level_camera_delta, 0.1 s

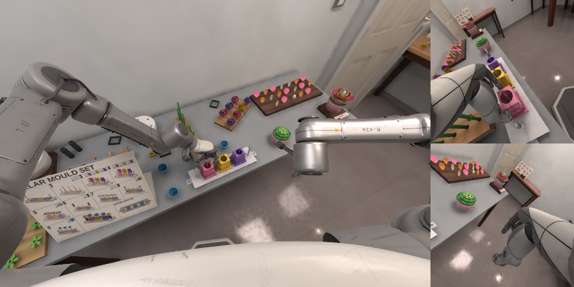R 314 584 291, 0 100 0, 81 0 59, 36, tips 13 15 134, 16 86 136, 7 47 80, -11 43 71. L -36 703 371, -1 98 -19, -91 -8 -41, 39, tips 12 -11 134, 16 -86 136, 7 -47 74, -11 -45 65. Base. Head -6 55. Camera 784, 0 82 57, 100 0 0

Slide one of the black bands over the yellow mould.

R500500500t500499500i500501500m500500500r500500500 L500500500500500500498t500498500i500499500m499499505r501501505 B500500500
